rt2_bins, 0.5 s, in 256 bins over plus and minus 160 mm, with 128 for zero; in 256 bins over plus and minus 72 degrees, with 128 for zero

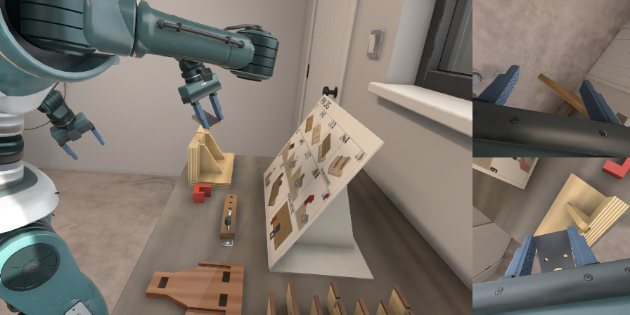R 477 -101 1015, 25 -27 -93, -95 10 -29, 47. L 299 316 861, 49 9 -87, 83 -36 43, 88. Base. Camera -146 -682 1240, 73 57 -37, 63 -78 5

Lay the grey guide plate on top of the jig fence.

0 137 147 125 105 149 179 170 128 128 128 128 128 128 50 128 128 128
